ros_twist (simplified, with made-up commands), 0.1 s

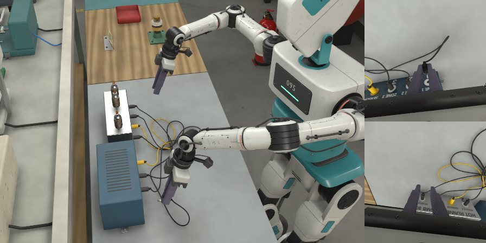R 432 -530 929, 33 -9 -94, 24 97 0, 29. L 617 15 870, 31 -8 -95, 30 95 2, 15. Base. Camera 994 1015 2052, -32 -72 -62, -91 41 -1

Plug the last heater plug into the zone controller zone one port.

right_twist: {linear: {x: 0.000, y: 0.000, z: 0.000}, angular: {x: 0.00, y: 0.00, z: 0.00}}
right_gripper: {position: 0.029}
left_twist: {linear: {x: 0.085, y: -0.019, z: -0.039}, angular: {x: -0.07, y: -0.01, z: 0.06}}
left_gripper: {position: 0.000}
cmd_vel: {linear: {x: 0.000, y: 0.000}, angular: {z: 0.00}}
